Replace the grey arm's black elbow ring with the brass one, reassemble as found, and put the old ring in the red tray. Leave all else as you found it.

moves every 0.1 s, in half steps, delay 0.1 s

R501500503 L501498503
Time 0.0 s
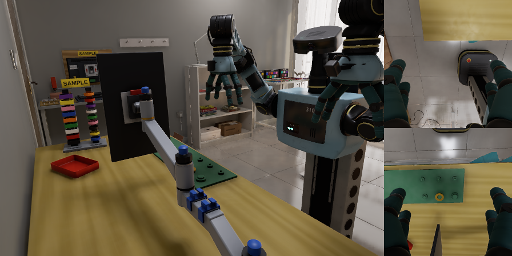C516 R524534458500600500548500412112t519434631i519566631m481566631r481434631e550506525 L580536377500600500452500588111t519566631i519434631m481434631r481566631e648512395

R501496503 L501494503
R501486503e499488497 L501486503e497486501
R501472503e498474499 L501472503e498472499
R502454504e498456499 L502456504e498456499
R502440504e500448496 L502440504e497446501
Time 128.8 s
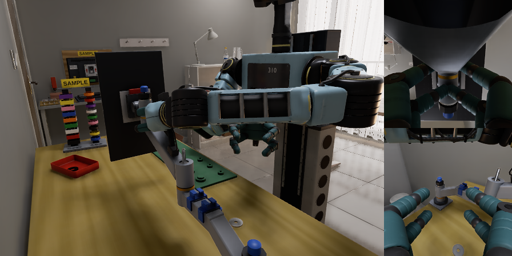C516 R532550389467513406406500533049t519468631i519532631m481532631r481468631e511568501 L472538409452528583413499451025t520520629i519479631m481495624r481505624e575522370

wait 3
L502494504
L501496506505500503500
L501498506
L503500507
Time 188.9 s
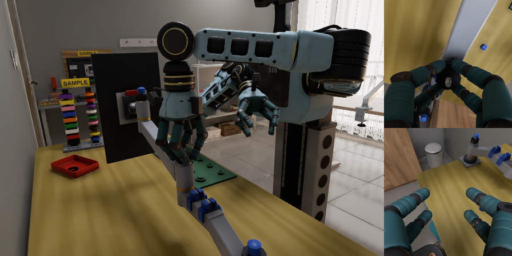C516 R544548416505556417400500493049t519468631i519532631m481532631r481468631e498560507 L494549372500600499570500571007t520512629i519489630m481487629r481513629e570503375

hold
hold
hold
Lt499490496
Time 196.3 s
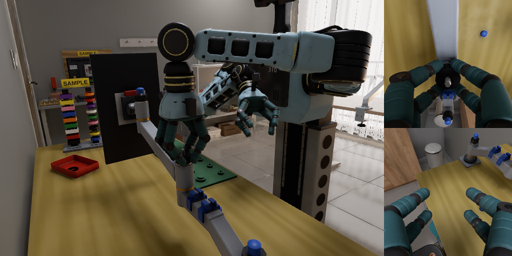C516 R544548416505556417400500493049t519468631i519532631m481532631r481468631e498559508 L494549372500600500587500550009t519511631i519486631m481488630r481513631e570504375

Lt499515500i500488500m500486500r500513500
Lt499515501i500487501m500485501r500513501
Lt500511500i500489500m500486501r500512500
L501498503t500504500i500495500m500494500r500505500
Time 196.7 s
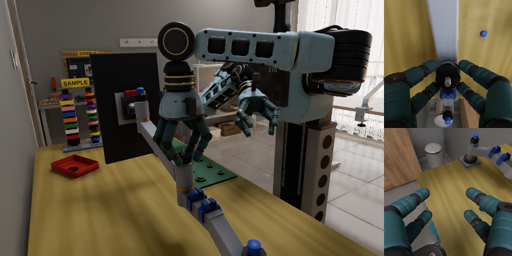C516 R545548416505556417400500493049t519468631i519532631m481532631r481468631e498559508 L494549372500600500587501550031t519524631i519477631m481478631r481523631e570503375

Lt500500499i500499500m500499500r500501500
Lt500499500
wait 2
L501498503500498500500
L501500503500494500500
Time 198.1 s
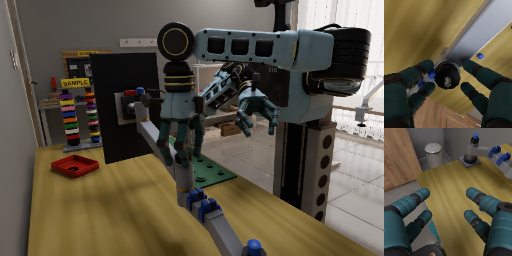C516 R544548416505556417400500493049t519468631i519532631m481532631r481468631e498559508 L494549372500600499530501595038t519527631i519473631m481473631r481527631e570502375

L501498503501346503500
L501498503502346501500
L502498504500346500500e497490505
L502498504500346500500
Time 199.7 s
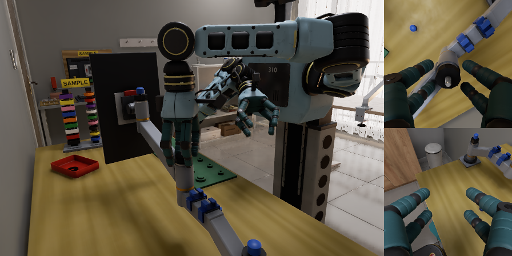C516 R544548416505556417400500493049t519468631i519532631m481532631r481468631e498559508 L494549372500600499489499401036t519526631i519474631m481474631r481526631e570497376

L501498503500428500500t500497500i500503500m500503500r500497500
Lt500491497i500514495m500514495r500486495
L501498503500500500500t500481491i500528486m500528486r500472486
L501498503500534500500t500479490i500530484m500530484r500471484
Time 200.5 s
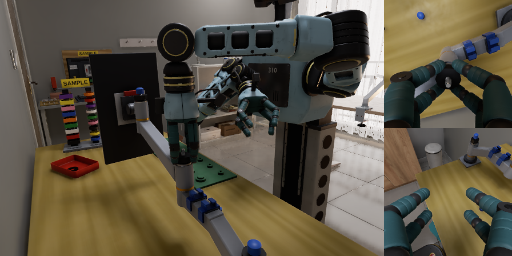C516 R544548416505556417400500493049t519468631i519532631m481532631r481468631e498560507 L494549372500600500506500400007t520512629i519489629m481488629r481511629e570496377

L501496503498648499500t499477488i500533478m500533478r500468478
L501496503498650499500
L501494503500650500500t498479488
L502494501500650500500i500532479m500531479r500469479
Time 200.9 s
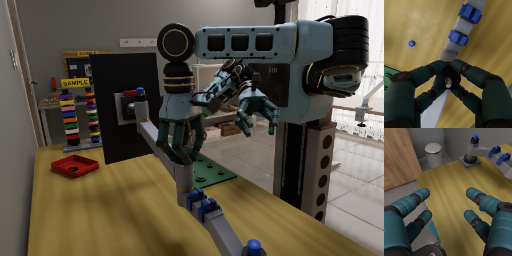C516 R544548416505556417400500493049t519468631i519532631m481532631r481468631e498560507 L494549372500600500434500425006t520511629i519489629m481489629r481510629e570499376

L502494501500650500500e497502501
L501494503500652500500
L501494503497652501500
L501494503499652502500t498480489i500531480m500530480r500470480
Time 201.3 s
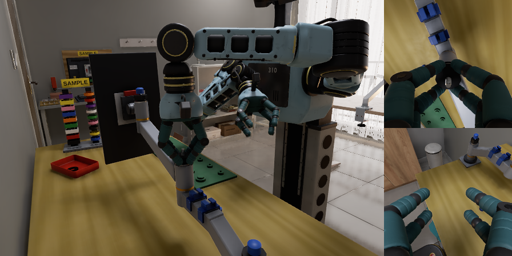C516 R544548416505556417400500493049t519468631i519532631m481532631r481468631e498560507 L494549372500600500400500495006t520511629i519489629m481489629r481510629e570500376

L501494503500652500500
L501494503500652500500
L501494503500652500500
L501494503500646500500
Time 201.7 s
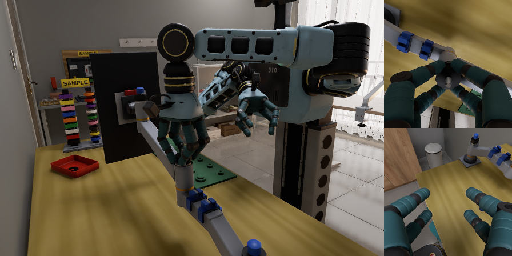C516 R544548416505556417400500493049t519468631i519532631m481532631r481468631e498560507 L494549372500600500428500569006t520511629i519489629m481490629r481511629e570501375

L500494504500608500500t498481490i500530481m500529481r500470481
L500494504500564500500
hold
Lt497483491i500529482m500527483r500470481
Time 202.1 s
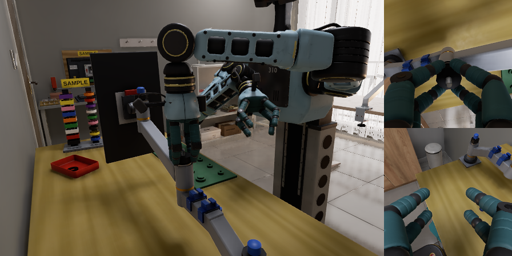C516 R545548416505556417400500493049t519468631i519532631m481532631r481468631e498560507 L494549372500600500482500598004t521509629i519489629m481490629r481512630e570502375

Lt497487493i500528484m500525485r500471483
Lt497490495i500525486m500523487r500473485
L500494504499504502500t498492496i500524487m500522488r500474486
Lt498501500i500516492m500513493r500482491
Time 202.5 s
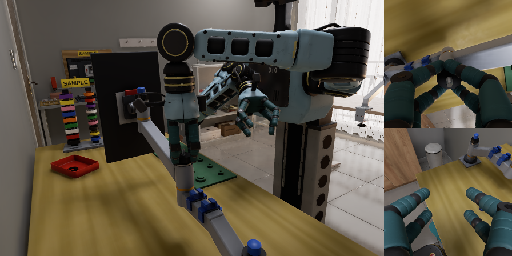C516 R545548416505556417400500493049t519468631i519532631m481532631r481468631e498560508 L494549372500600500485500599000t521501625i519489630m481491629r481513630e570502375

Lt498512504i500500499m500498499r500498498
Lt498521506i500489502m500486502r500509501
L499496509t498524506i500487502m500484503r500510501
Lt499525505i500488501m500484502r500508500
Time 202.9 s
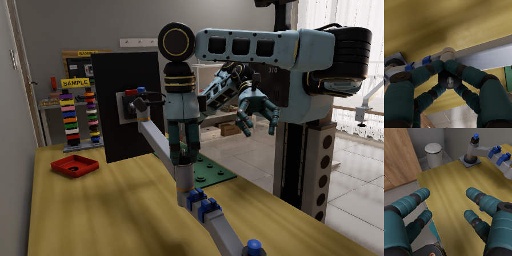C516 R545548416505556417400500493049t519468631i519532631m481532631r481468631e498560508 L494549371500600500486500599002t520505626i519487630m481488629r481518631e570502375

Lt498525505i500494501m500493501r500506500
Lt498513502i500498500m500498500r500503500
Lt499499500m500501500r500499500
L503500499t500493499
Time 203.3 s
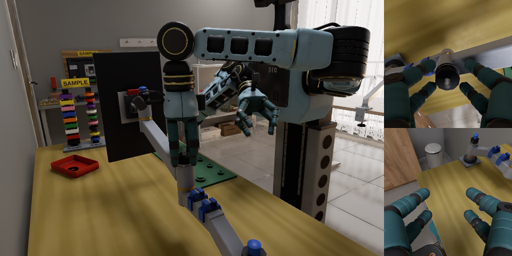C516 R544548416505556417400500494049t519468631i519532631m481532631r481468631e498560508 L493549373500600499487501599039t518531632i519476631m481475631r481526631e570502375

hold
hold
hold
L501490503
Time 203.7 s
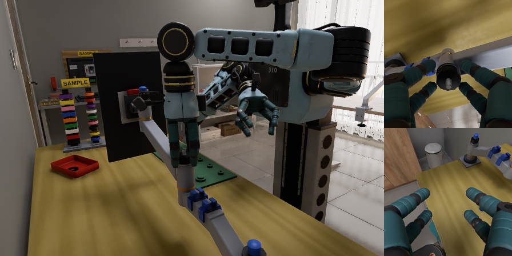C516 R544548416505556417400500494049t519468631i519532631m481532631r481468631e498560508 L494549372500600500487500599032t518524631i519476631m481475631r481524631e570502375

L501480503
L502464504
L503450507500502500500
L508444510500506500500
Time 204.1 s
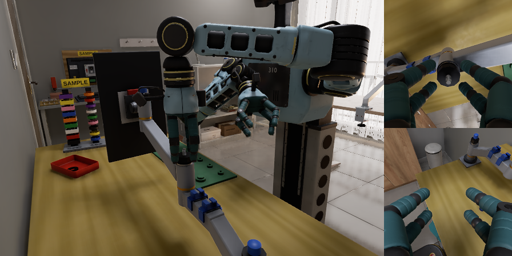C516 R544548416505556417400500493049t519468631i519532631m481532631r481468631e498560507 L494546372500600500487500599032t518524631i519476631m481475631r481524631e570501375

L515446514500514500500
L527464524500522500500e518482495
L536482532500532500500e529486488
L546502543500540500500
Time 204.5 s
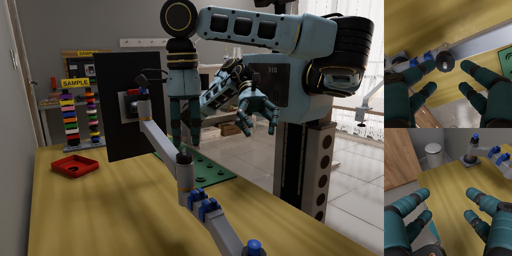C516 R544548416505556417400500493049t519468631i519532631m481532631r481468631e498560507 L496538374500600500495500600032t518524631i519476631m481475631r481524631e571498376

L553518548500546500500
L555526551501550498500
L556534550501550498500
L549544545501552498500
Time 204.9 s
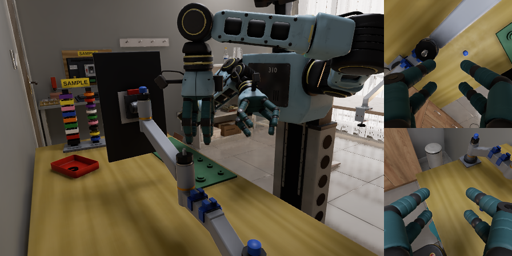C516 R545548416506556417400500493049t519468631i519532631m481532631r481468631e498560508 L504541381499600499519501598032t518524631i519476631m481475631r481524631e578498372

L544556539501552498500
L535570531501552498500
L526582523501552498500
L519590519501552498500
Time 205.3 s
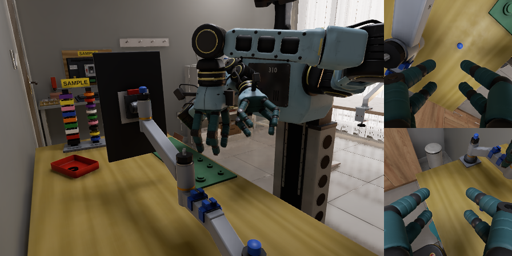C516 R545548416505556417400500493049t519468631i519532631m481532631r481468631e498560508 L510550387500600499546501589032t518524631i519476631m481475631r481524631e584502369

L515596517500552500500
L514600516500552500500
L515600514500550500500
L515600514500550500500e503534495
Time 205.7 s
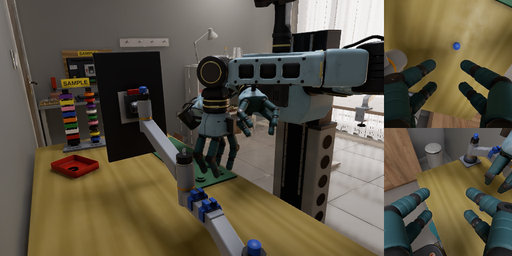C516 R544548416505556417400500493049t519468631i519532631m481532631r481468631e498560508 L513565389500600500569500572032t518524631i519476631m481475631r481524631e586508367

L515598514500550500500e499530497
L513590513500548500500
L511580512500542500500
L508562510500532500500
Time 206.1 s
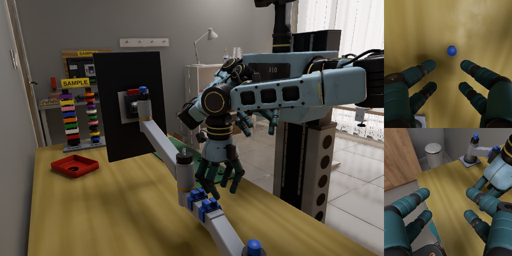C516 R545548416505556417400500493049t519468631i519532631m481532631r481468631e498559508 L515581391500600500586500551032t518524631i519476631m481475631r481524631e586513366

L506544509500524500500
L506526506
hold
hold
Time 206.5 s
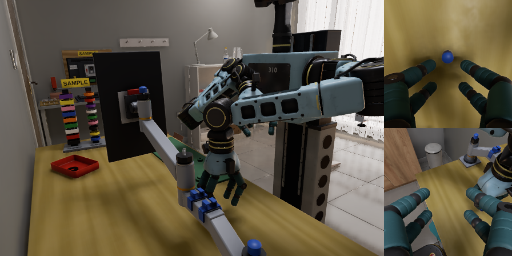C516 R544548416505556417400500493049t519468631i519532631m481532631r481468631e498559508 L516588392500600500592500540032t518524631i519476631m481475631r481524631e586516366

L501500503
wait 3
L499508502i500501500m500502500r500499500
L500516500t500496499i500507498m500507498r500494498
L500528500t500499500i500501500m500501500r500499500
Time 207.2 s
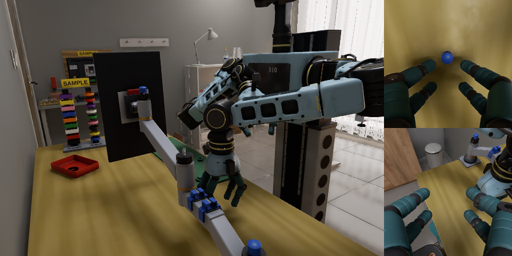C516 R544548416505556417400500493049t519468631i519532631m481532631r481468631e498559508 L516589392500600500592500540032t518524631i519476631m481476631r481524631e586517366

L500534500t500497499i500505499m500505499r500495499
L499532502t500500501i500498501m500498501r500501501
L499528502
hold
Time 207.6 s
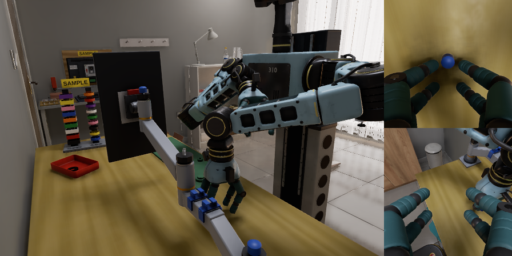C516 R544548416505556417400500494049t519468631i519532631m481532631r481468631e498559508 L515593391500600500592500540025t518522631i519480631m481480631r481520630e585519367

Li500499500m500499500
Lr500501500
Lt500494500i500505500m500506500r500495500
hold
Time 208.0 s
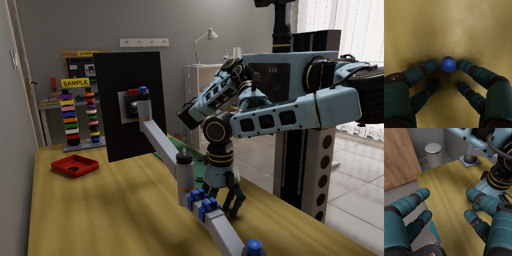C516 R545548416505556417400500493049t519468631i519532631m481532631r481468631e498559508 L515596391500600500592500540028t518522632i519478631m481478631r481522631e584520367

Lt500494500i500505500r500495500
Lt500498500i500501500r500499500
Lt500495498i500507498m500507498r500494498
Lt500492497i500512496m500511496r500489496
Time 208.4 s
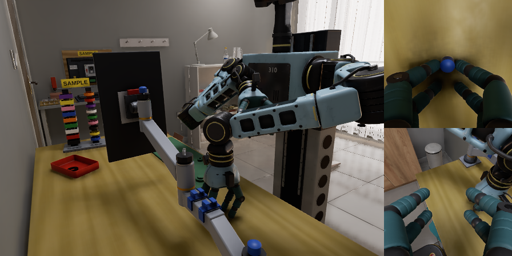C516 R545548416505556417400500493049t519468631i519532631m481532631r481468631e498559508 L515596391500600500592500540018t518516632i519482631m481483631r481517631e584520367

Lt500491496i500514495m500512495r500487495
Lt500492497
Lt500491497i500514495m500505498r500495498
hold
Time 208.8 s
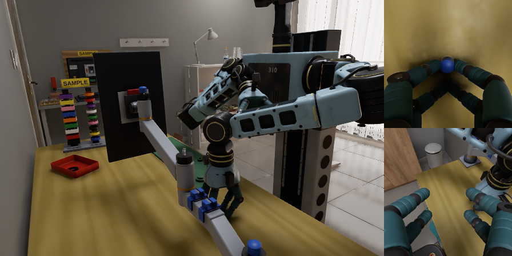C516 R544548416505556417400500493049t519468631i519532631m481532631r481468631e498559508 L515596391500600500592500540015t518514630i519483631m481493628r481507627e584520367

hold
L501492503t500496499i500508497m500498501r500502501
L501484503t500497500i500506498m500496502r500504502
L501472503
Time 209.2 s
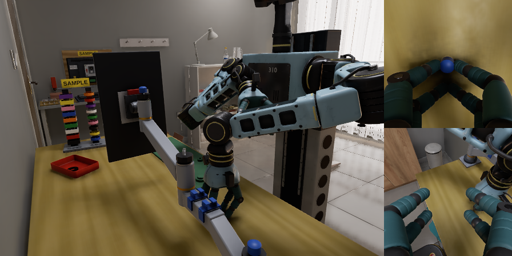C516 R544548416505556417400500493049t519468631i519532631m481532631r481468631e498559508 L515596391500600500592500540015t518514631i519483631m481493628r481507628e584520367

L502462501r500503501
L502462501
L502468501t500496498
L501478503
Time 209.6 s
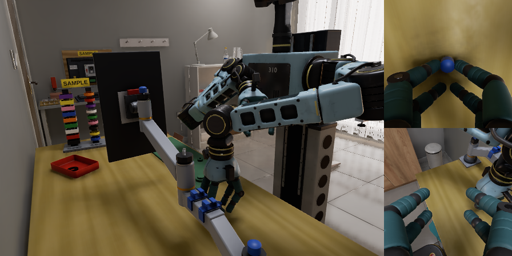C516 R545548416505556417400500493049t519468631i519532631m481532631r481468631e498559508 L515591391500600500592500540016t518515632i519483631m481490629r481511629e585518366

Li500505498m500499500
Li500506498
hold
Li500507498
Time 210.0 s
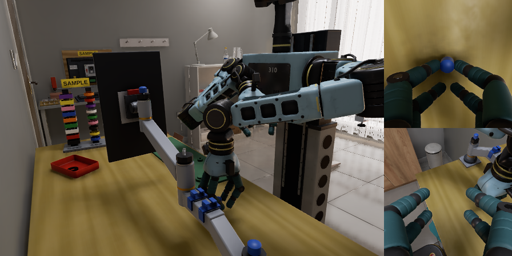C516 R544548416505556417400500493049t519468631i519532631m481532631r481468631e498559508 L515588391500600500592500540016t518515631i519483631m481489629r481511629e586517366

Lm500501500r500499500
L502496501i500508498
L500484500
L497468498500496500500
L493438496500492500500
L491408492500486500500e501462503
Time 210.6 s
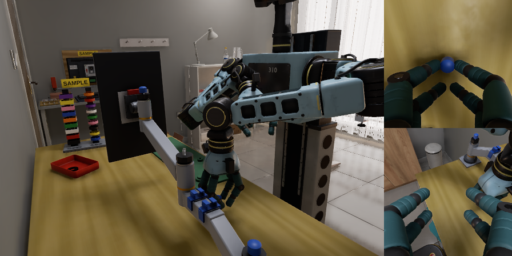C516 R544548416505556417400500493049t519468631i519532631m481532631r481468631e498559508 L515586391500600500592500540016t518515631i519483631m481490629r481510629e586517366

L488380490499482502500i500506498m500499500r500501500
L484362488499480502500
L482352487500478500500i500508498m500501500r500499500
L480352483500478500500t500495499i500509497m500503499r500498499
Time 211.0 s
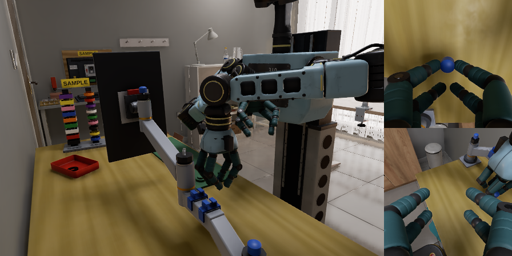C516 R545548416505556417400500493049t519468631i519532631m481532631r481468631e498560507 L513570389499600500588501548016t518515631i519483631m481490629r481511629e586510367

L476364475501478498500t500494498i500511496m500504498r500496498
L470380465500478500500t500493497m500504498r500496498
L461404449500478500500t500493498r500497499
L454424438500478500500t500494498m500501500r500499500
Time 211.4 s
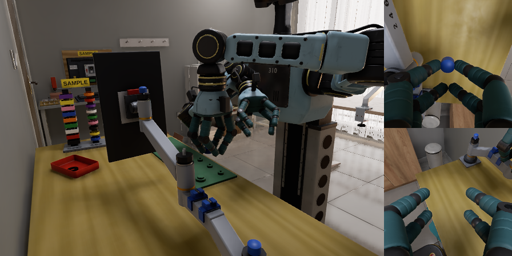C516 R545548416505556417400500494049t519468631i519532631m481532631r481468631e498560507 L509549385499600500582500558015t518515631i519484631m481493628r481508628e584503369

L451444431500480500500
L452456434498482499500
L461468445497484501500
L472478461497488501500t500495498i500509497m500499500r500501500
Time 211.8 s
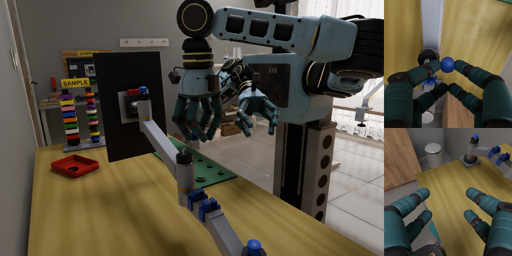C516 R544548416505556417400500494049t519468631i519532631m481532631r481468631e498560507 L502538375500600501575499567015t518515631i519484631m481493628r481508628e577500372

L486486477i500508497
Lt500495499m500498501r500502501
Lt500494498i500509496m500501500r500499500
L499498502t500493498i500512496m500503499r500497499
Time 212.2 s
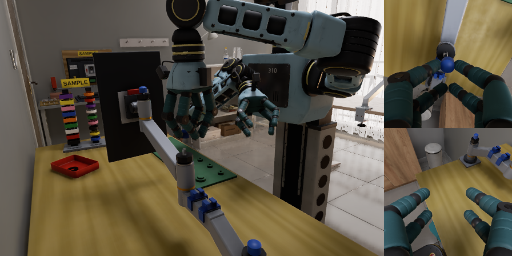C516 R544548416505556417400500494049t519468631i519532631m481532631r481468631e498560507 L499535369500600501571500570015t518515631i519483631m481492628r481509628e573499375

Li500511496m500502499r500498499
Lt500494498i500510497
L501500503t500495498i500508497m500499500r500501500
L501508503t500497499i500506498m500496501r500504501e500498500
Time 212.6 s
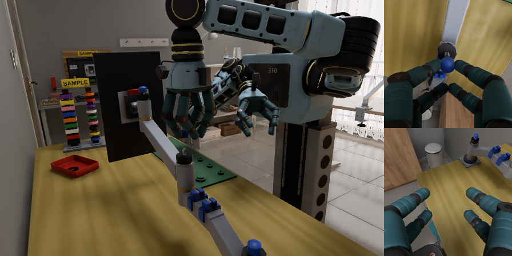C516 R544548416505556417400500493049t519468631i519532631m481532631r481468631e498560507 L498535369500600500571500570015t518515631i519484631m481493628r481508628e573499375

L498518503
L498526503t500496499i500507498m500498501r500501501
L497530505t500494498i500509497m500502499r500498500
L498530503i500510497m500503499r500497499
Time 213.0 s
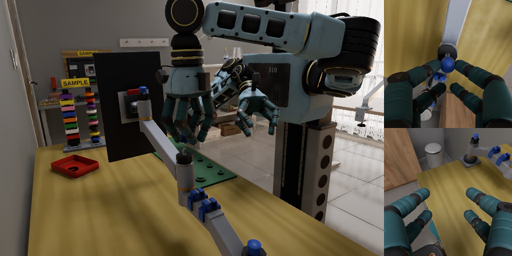C516 R545548416505556417400500493049t519468631i519532631m481532631r481468631e498559507 L498538369500600500571500570016t518515631i519483631m481490629r481510629e573499375

L501526503m500503499r500497499
L501522503r500499500
L501518503i500509497m500500501
Lt500495498i500508497r500501500
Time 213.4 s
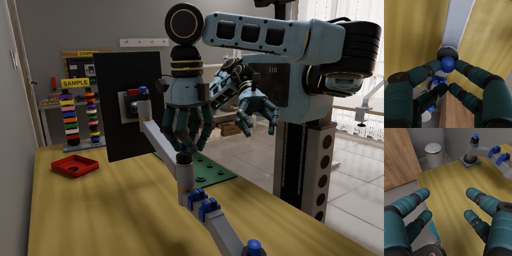C516 R544548416505556417400500493049t519468631i519532631m481532631r481468631e498559508 L498543369500600500571500570015t518515631i519484631m481493628r481508628e573500374

Lm500498500r500501500
Lt500496499i500507498m500498500r500502501
Li500506498r500502501
Lt500495499i500508497m500501500r500499500
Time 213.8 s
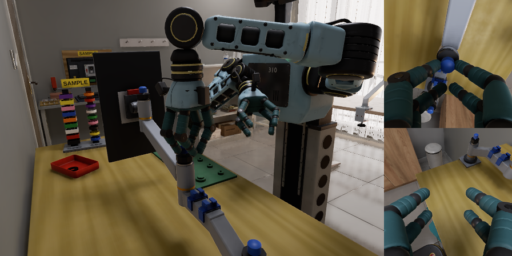C516 R545548416505556417400500493049t519468631i519532631m481532631r481468631e498559508 L497544369500600500571500570015t518515631i519484631m481491629r481509629e573501374

Lt500496499i500506498m500499500r500502500
Lt500497499i500504498r500501500
Lt500499499i500501499m500499500r500501500
Lt500501500i500499500m500499500
Lt500503500i500497500m500497500r500503500
Lt500505500i500495500m500495500r500505500
Lt500507500i500493500m500491501r500509501
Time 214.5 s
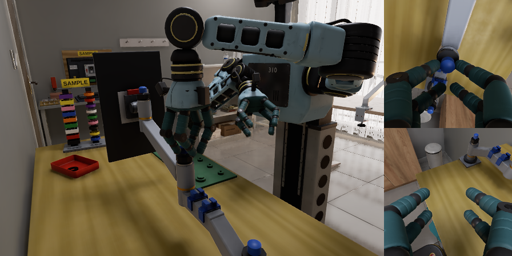C516 R544548416505556417400500493049t519468631i519532631m481532631r481468631e498559508 L497544369500600500571500570019t518517631i519482631m481489629r481511629e573501374

Lt500504500i500497500m500491502r500509502
Lm500493502
Lr500504501
hold
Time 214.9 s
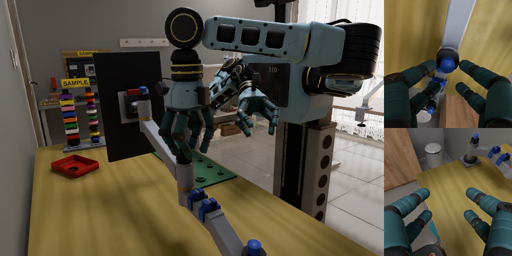C516 R544548416505556417400500493049t519468631i519532631m481532631r481468631e498559508 L497544369500600500571500570029t518523631i519477631m481480630r481520631e573501374

Lm500498500
Lr500501500
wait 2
L501492503
L502486501
L502478501
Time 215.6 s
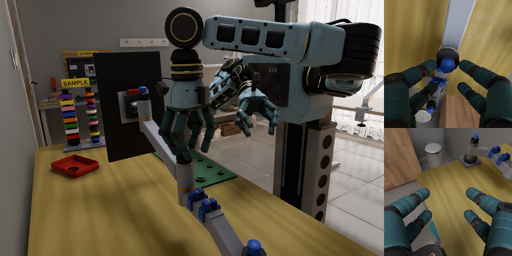C516 R544548416505556417400500493049t519468631i519532631m481532631r481468631e498559508 L497543369500600500571500570029t518523631i519477631m481477631r481522631e573501374

L502474501
hold
hold
hold
